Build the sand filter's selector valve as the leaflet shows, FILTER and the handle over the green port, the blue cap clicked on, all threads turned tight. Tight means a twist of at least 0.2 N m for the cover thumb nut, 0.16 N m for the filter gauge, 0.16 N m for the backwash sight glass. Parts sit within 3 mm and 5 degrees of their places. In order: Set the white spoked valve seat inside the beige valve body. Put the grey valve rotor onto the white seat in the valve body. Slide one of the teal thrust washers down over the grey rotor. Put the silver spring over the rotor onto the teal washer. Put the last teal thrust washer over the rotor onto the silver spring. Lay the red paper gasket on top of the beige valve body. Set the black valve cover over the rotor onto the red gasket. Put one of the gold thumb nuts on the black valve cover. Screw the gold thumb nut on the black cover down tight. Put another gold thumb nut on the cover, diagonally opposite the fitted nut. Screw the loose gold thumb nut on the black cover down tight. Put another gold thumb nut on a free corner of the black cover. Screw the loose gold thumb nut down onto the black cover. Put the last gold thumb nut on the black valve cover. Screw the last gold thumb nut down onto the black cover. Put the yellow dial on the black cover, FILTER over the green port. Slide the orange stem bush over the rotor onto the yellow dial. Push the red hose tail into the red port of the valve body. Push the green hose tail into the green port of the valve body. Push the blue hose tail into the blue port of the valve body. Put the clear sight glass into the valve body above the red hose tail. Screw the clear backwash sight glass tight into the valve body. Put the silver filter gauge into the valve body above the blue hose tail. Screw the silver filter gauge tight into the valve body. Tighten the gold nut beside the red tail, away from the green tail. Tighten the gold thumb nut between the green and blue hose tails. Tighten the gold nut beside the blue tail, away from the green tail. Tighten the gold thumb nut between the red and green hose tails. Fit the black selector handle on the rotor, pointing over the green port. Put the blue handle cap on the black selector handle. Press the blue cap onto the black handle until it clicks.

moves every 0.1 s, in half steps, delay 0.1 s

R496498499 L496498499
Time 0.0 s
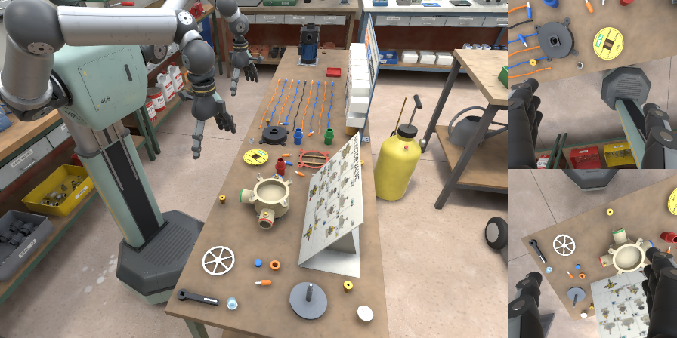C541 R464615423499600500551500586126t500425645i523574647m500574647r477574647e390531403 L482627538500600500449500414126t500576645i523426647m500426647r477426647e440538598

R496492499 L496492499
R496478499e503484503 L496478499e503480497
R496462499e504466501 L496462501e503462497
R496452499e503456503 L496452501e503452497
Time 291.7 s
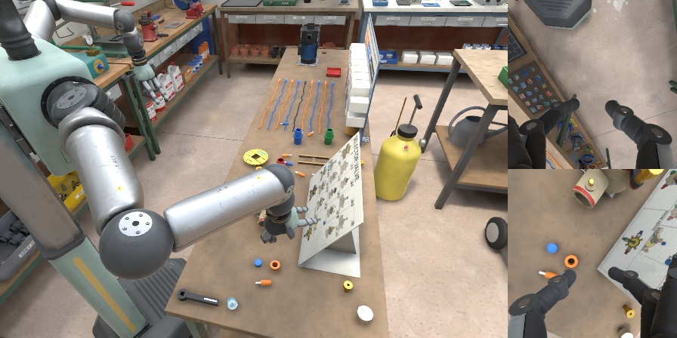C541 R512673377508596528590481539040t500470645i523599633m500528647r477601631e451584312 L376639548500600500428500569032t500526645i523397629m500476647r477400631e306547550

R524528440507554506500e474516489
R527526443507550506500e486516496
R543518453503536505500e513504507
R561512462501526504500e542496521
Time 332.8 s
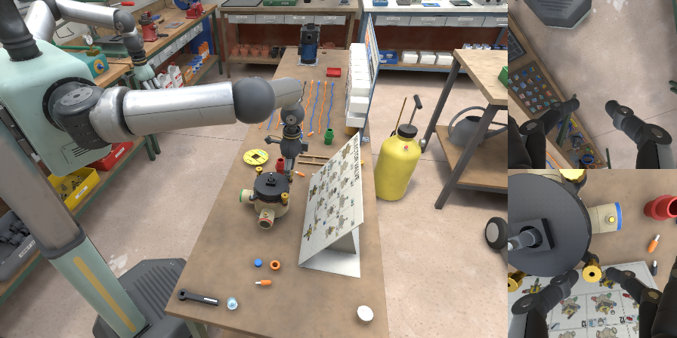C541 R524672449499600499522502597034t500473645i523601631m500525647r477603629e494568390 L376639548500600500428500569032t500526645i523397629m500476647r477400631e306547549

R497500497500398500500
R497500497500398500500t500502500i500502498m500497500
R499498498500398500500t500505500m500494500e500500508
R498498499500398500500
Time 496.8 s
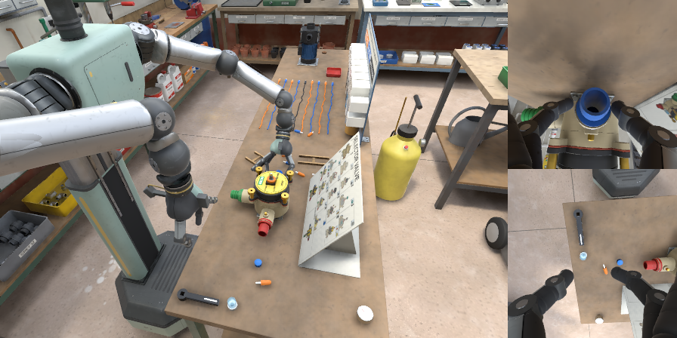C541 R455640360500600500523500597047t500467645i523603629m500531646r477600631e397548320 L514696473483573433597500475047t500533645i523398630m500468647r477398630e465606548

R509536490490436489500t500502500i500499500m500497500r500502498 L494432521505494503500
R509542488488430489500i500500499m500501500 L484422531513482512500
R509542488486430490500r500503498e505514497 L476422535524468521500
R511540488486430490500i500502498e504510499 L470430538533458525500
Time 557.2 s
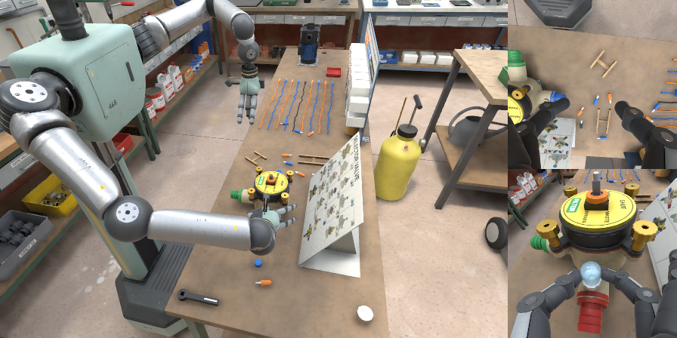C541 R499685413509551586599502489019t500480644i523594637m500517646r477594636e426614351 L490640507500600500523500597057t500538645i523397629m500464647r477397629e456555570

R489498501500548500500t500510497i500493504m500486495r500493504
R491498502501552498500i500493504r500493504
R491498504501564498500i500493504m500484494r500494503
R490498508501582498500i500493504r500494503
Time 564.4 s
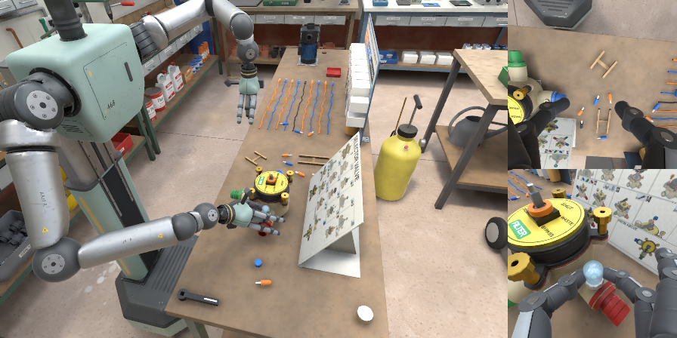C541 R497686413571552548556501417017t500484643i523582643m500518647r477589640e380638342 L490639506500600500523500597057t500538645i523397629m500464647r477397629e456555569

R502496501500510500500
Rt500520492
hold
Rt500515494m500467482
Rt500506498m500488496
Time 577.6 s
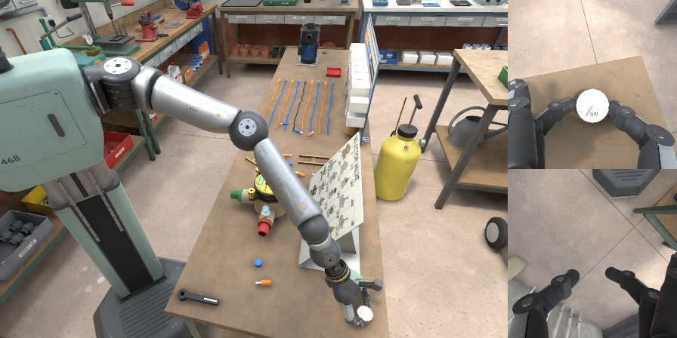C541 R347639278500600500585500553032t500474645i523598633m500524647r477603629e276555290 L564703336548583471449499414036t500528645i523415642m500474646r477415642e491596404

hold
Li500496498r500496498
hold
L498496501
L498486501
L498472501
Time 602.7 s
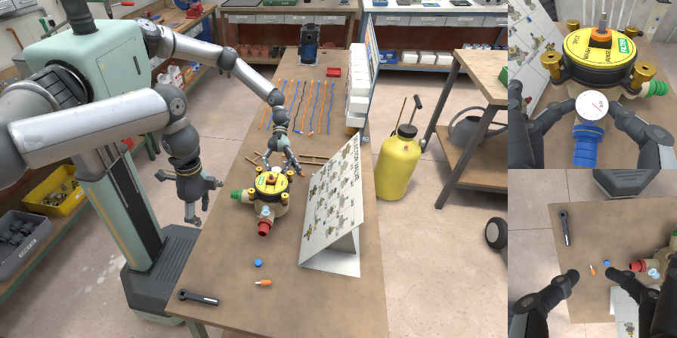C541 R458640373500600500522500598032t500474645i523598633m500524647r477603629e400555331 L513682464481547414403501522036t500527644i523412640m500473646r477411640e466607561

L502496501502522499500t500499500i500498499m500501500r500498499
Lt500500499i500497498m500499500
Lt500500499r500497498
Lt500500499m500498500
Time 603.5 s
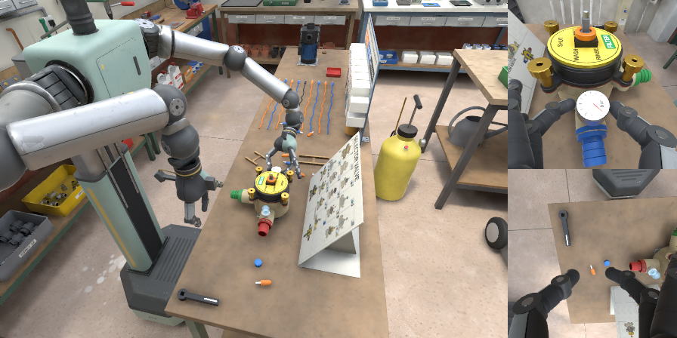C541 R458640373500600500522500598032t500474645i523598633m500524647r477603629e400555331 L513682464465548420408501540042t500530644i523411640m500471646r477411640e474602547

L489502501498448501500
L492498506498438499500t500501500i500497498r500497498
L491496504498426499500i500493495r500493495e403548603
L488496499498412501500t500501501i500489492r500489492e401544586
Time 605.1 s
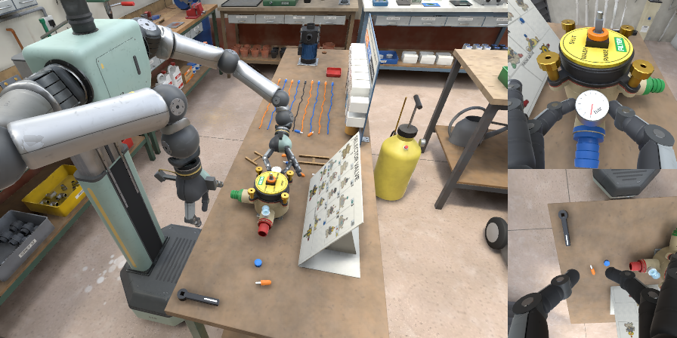C541 R458640373500600500522500598032t500474645i523598633m500524647r477603629e400555331 L513682464477547415404500527036t500528645i523410640m500474646r477411640e465610560

L501496502502522499500t500499500i500500501m500501500r500499500
L498498501500500500500t500500499i500499500m500499500
L492502500500472500500t500500499i500500501
L489502501500452500500i500499500m500498500e433550609
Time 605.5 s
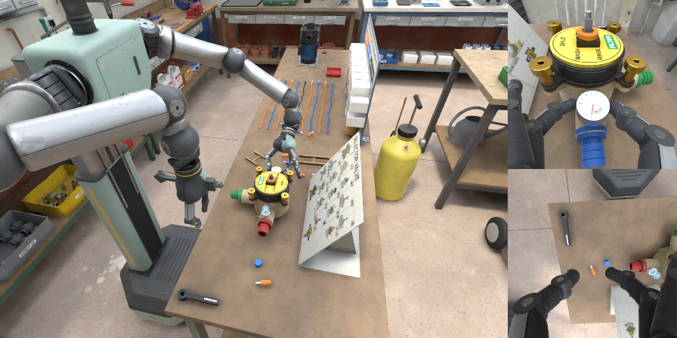C541 R458640373500600500522500598032t500474645i523598633m500524647r477603629e400555331 L513682464470547417406501535039t500529645i523410640m500473647r477410640e472605548

L492496506500444500500t500501500
L491496502499434502500t500502500m500498500
L488498497498420501500
L488496497498414501500t500498501i500487489m500501500r500487489e407546565
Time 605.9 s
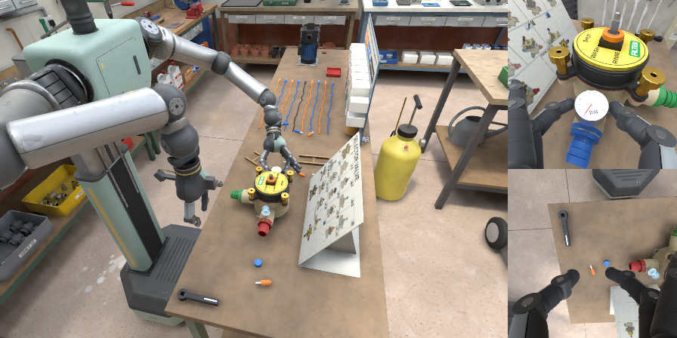C541 R458639373500600500522500598032t500474645i523598633m500524647r477603629e400555331 L512682464507549413400500491042t500530644i523411640m500470647r477411640e456615571

L490494499498426501500t500497500m500505499r500488490e433534534
L492496498498448501500t500493499i500490492m500512497r500493494
L496498499498472499500t500490497i500498499m500518495r500505504
L498500499500506500500i500503502r500506505
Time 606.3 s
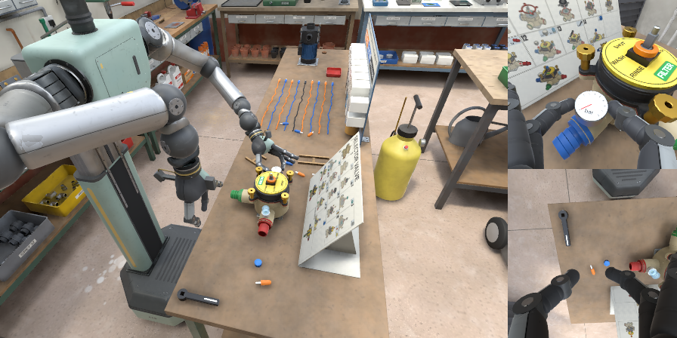C541 R458639373500600500522500598032t500474645i523598633m500524647r477603629e400555331 L512682464545548425415498448038t500527644i523403634m500472646r477401632e440623580

L504502501501552498500t500490498i500505504m500517496r500506505
L508502502501584498500i500506504r500507504
L507502504501586498500t500491498i500507504r500507504
L506502502500576500500i500504503r500507504
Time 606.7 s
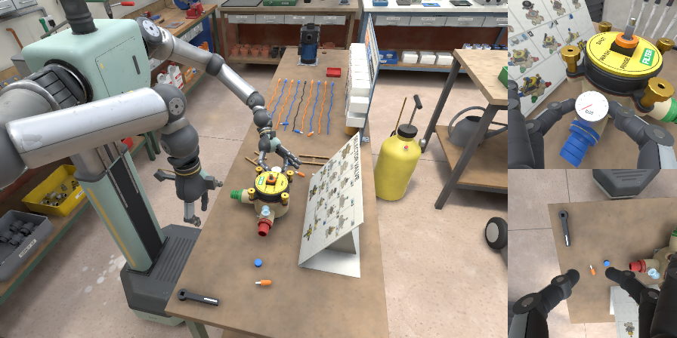C541 R458639374500600500522500598032t500474645i523598633m500524647r477603629e400555331 L512682465513548413401500485036t500527644i523409638m500474646r477410638e448619576

L504502499502572501500i500506503r500507504e609444384
L504500499502560499500i500506503r500507504
L504498501502546499500t500492498i500502501m500512497r500504502
L502498501502526499500t500497499i500497498m500504499r500499499
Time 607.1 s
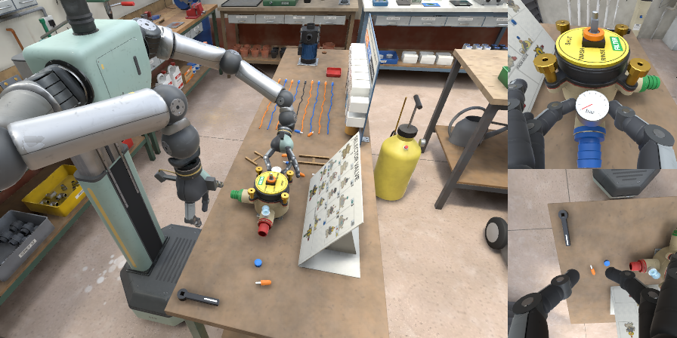C541 R458640373500600500522500598032t500474645i523598633m500524647r477603629e400555331 L513682464472547416405501532036t500527645i523416642m500474646r477417643e468609556

L499498502502506499500t500501500i500496498m500499500r500495497
L493502502500480500500i500496498e474520551
L489502501500458500500i500498499m500498500
L491498504500446500500t500500499
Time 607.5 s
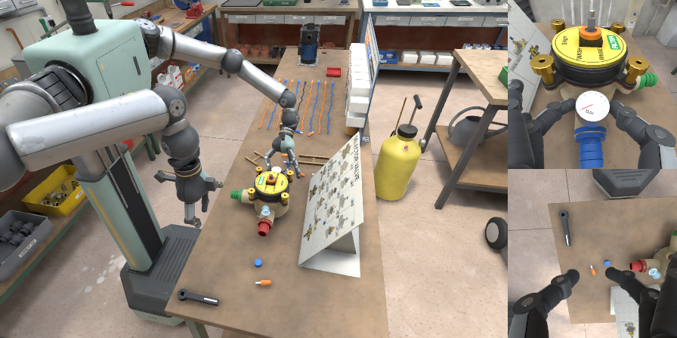C541 R458640373500600500522500598032t500474645i523598633m500524647r477603629e400555331 L512682464475548416404500529040t500529645i523411640m500472646r477414641e470607552

L491496502500438500500t500502500m500498500
L490498497498424501500t500502500e403548588
L488498497498414501500t500499501i500486489r500484489
L488494497498422501500t500499500m500503499
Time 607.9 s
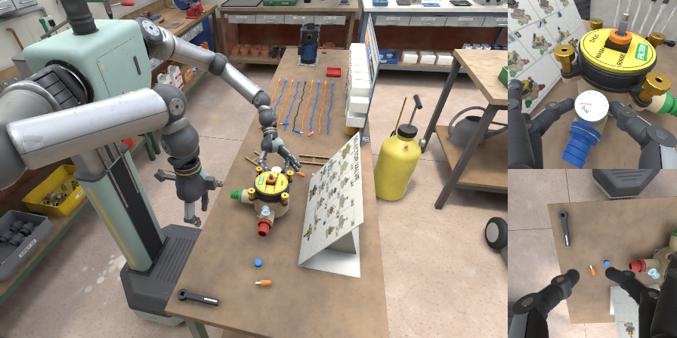C541 R458639373500600500522500598032t500474645i523598633m500524647r477603629e400555331 L512683464517548414402499480042t500530644i523411640m500470646r477413640e451617574

L492494498498440501500t500494499i500491493m500510498r500490493
L496498499498464501500t500491498i500504503m500516496r500502502
L498500499500492500500t500490498i500506505m500516496r500506505
L502502501501538498500t500490498i500506505m500517496r500506505
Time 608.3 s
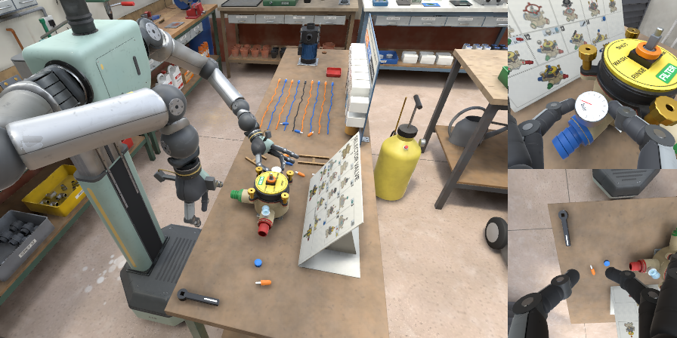C541 R458639373500600500522500598032t500474645i523598633m500524647r477603629e400555331 L512682464546548426416498447037t500527644i523402633m500473646r477401633e439624580

L506504502501578496500i500507505r500506505
L507502504501588498500i500507504r500506504
L506502502500580500500i500507504
L506502500502574501500i500507504r500504502
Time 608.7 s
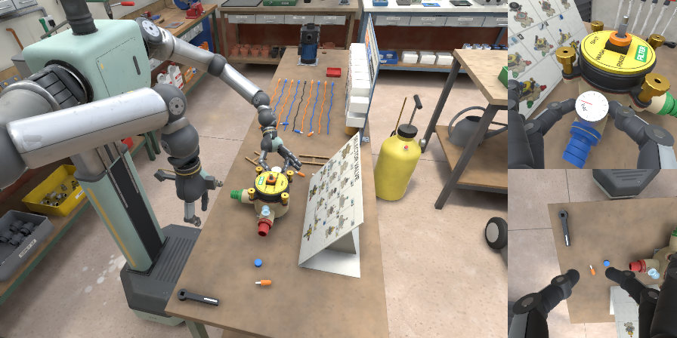C541 R458639374500600500522500598032t500474645i523598633m500524647r477603629e400555331 L512682465505547412400500495036t500527645i523411639m500474646r477409639e450618574

L504500501502564499500i500507504m500515496r500505503
L504500501502550499500i500507503m500514496r500506503
L504498501502532499500t500495499i500501500m500507499r500501501
L501496502502516499500t500499500i500496498m500500501r500497498
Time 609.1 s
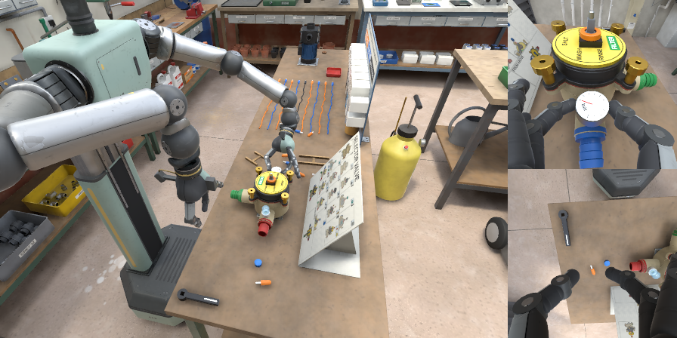C541 R458640373500600500522500598032t500474645i523598633m500524647r477603629e400555331 L513682464469547417407501536036t500528645i523419643m500474646r477415642e470608552

L499498502t500500499i500494497m500499500
Lm500499500
Lt500500499m500499499
Lt500501500m500498500
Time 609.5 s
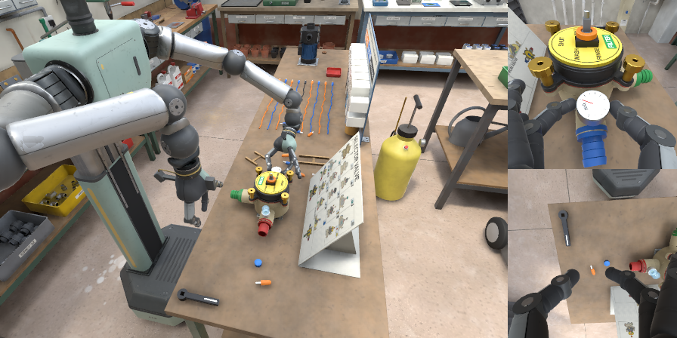C541 R458639373500600500522500598032t500474645i523598633m500524647r477603629e400555331 L513682464466548419408501539040t500530645i523413641m500472646r477411639e473605545

Lt500501500
L492500500500486500500t500501500e482514539
L488502499499464502500e449540594
L489500503498450501500i500499499r500499500
L492496506498446499500t500501500i500492495m500499500r500493495
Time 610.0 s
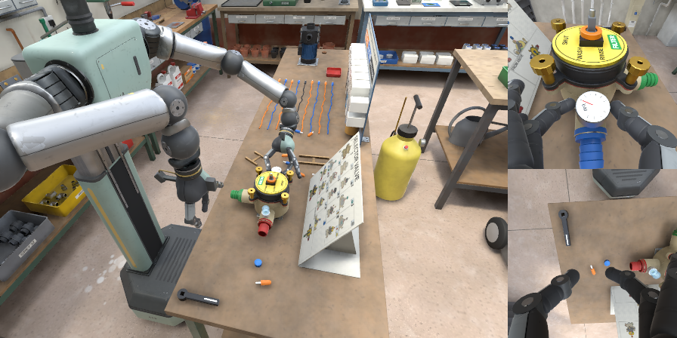C541 R458640373500600500522500598032t500474645i523598633m500524647r477603629e400555331 L512683464475548416404500528042t500531645i523413640m500471646r477411639e468609555

L491496502500434500500i500491494r500493495
L490498497499418502500
L488496497498416501500t500497500i500490492m500503500r500491493e406544558
L490494499498430501500t500499500i500492494m500502500
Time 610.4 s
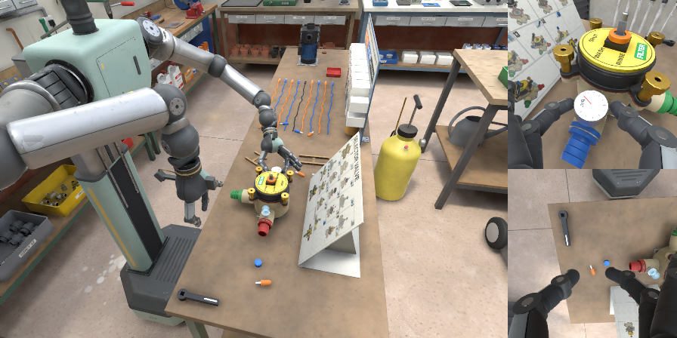C541 R458639373500600500522500598032t500474645i523598633m500524647r477603629e400555331 L512683464517549414402499481044t500532645i523405635m500470646r477404635e447621575

L494494500498452501500t500495499i500496497m500508498r500497498
L496498499498474499500t500492499i500505504m500513497r500504503
L501500498499510498500t500490498i500506505m500517496r500507505
L502502499501558498500i500506505r500508506
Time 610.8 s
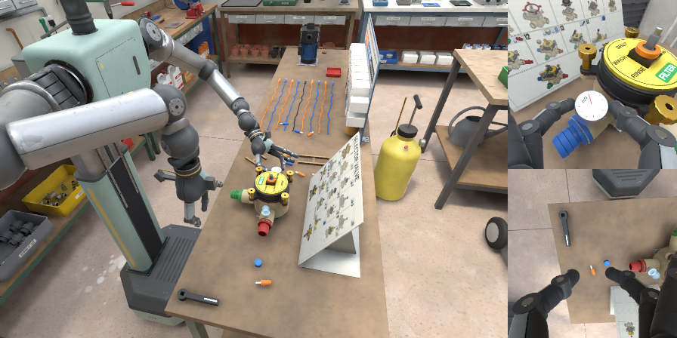C541 R458639373500600500522500598032t500474645i523598633m500524647r477603629e400555331 L512682465546548426416498446039t500529644i523400631m500472646r477400631e437626579

L505502503501586498500t500491498i500506505m500517496r500505504
L505502503500582500500t500491498i500507505r500502501
L506502502500572500500i500507505
L504502501502568499500r500501500
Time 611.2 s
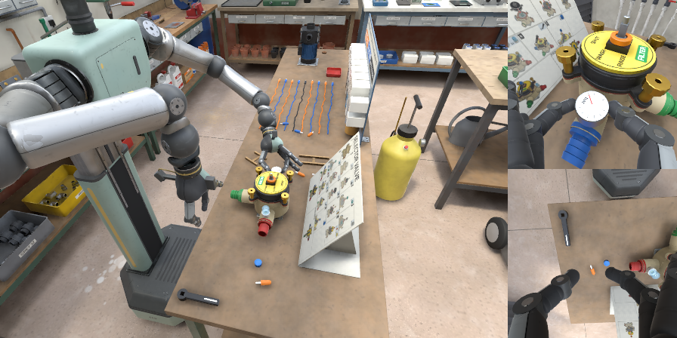C541 R458639374500600500522500598032t500474645i523598633m500524647r477603629e400555331 L512682464506547412400500493036t500527644i523407637m500473646r477411640e452619572

L504500501502558499500i500505503r500504502
L504498501502546499500t500492498i500503502m500514497r500505503
L503496503502530499500t500496499i500501500m500506499r500501501
Lt500500499i500497498m500499500r500497499
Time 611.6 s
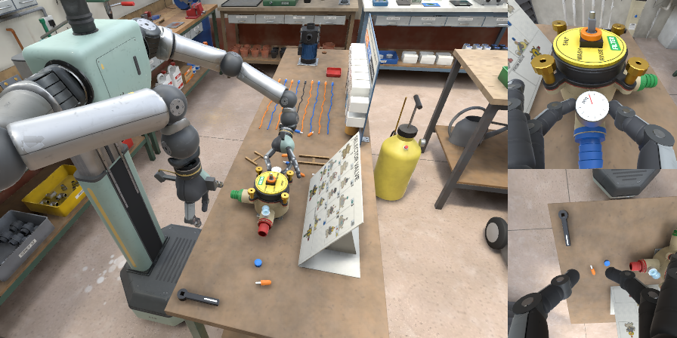C541 R458640373500600500522500598032t500474645i523598633m500524647r477603629e400555331 L513682464469547417406500535036t500528645i523413641m500474646r477414641e471608548

L493502502500486500500t500500499i500497498e484514539
L489502501500464500500
L491498504500452500500t500501500m500499500
L493496504500448500500m500499500r500499499
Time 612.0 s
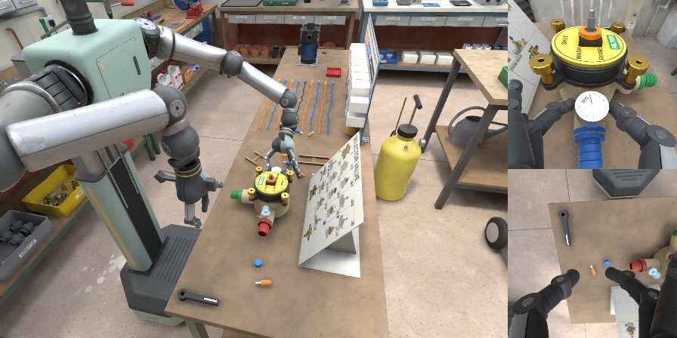C541 R458640373500600500522500598032t500474645i523598633m500524647r477603629e400555331 L512682464474547416404500529040t500529644i523411640m500471646r477411640e468610554

L492498500500436500500
L490498497499424502500r500500499
L490496499498418501500t500499501i500487489r500487490e403546562
L492494500498428501500t500500501i500487490m500502500
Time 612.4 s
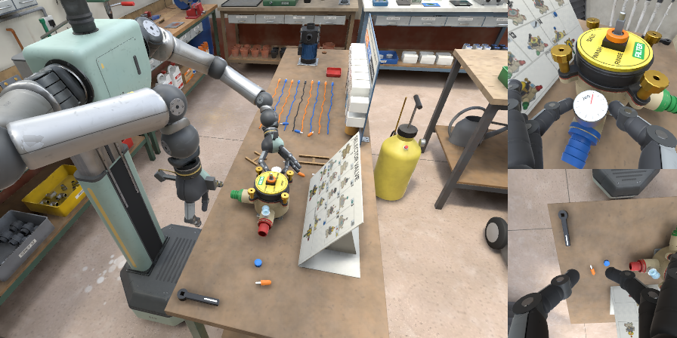C541 R458639373500600500522500598032t500474645i523598633m500524647r477603629e400555331 L512683464513549414401499485043t500530644i523411640m500470647r477410639e448622574

L494492500498444501500t500496500i500491493m500508499r500491493
L496494499498466499500t500493498i500502502m500514497r500501501
L498498499498494499500t500490497i500506505m500517495r500506505
L502500501499542498500i500506505r500506505
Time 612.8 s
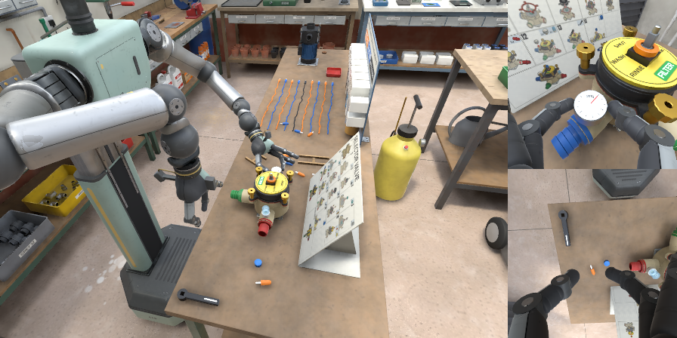C541 R458639373500600500522500598032t500474645i523598633m500524647r477603629e400555331 L512682464545548425415498448038t500528645i523400631m500471647r477400632e436628579

L508500502501580496500t500491498i500506505m500518495r500507505
L507500504501586498500i500507505r500506505
L506500502500574500500i500506504m500517496r500505504
L504500499502568501500r500506504e607442398
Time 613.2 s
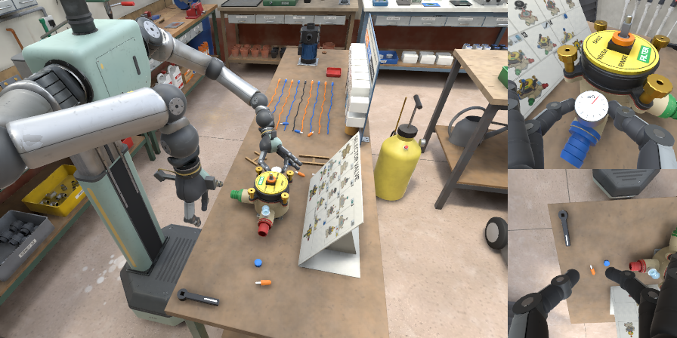C541 R458639374500600500522500598032t500474645i523598633m500524647r477603629e400555331 L512682464509547412400500490036t500527644i523407638m500473646r477408638e450621572

L504498501502560499500t500490498i500504502r500504502
L504498501502550499500i500504502r500501501
L504496501501536498500t500495499i500501501m500508498
Lt500500499i500498499m500501500r500495497
